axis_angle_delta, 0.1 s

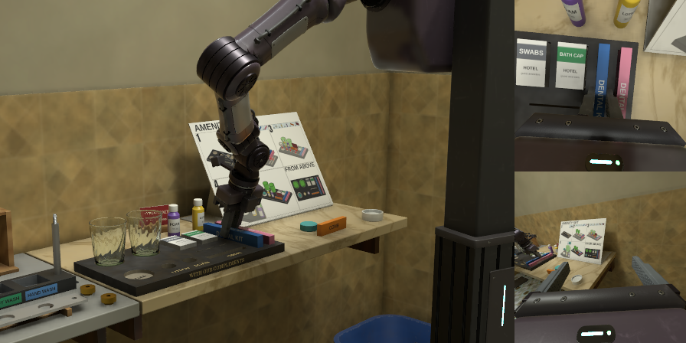R 358 -407 1039, 70 71 -7, 71 -70 -3, 110. L 370 327 838, 33 11 -94, 31 -95 0, 17. Base. Camera -1122 1030 1290, 87 -45 -18, -46 -89 0

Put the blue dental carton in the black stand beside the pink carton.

right position: 0.0 0.0 0.0
left position: 0.0 0.0 -0.3; rotation: 0.26 -0.96 0.00 1.6; gripper: 1.5
base: 0.0 0.0 0.0
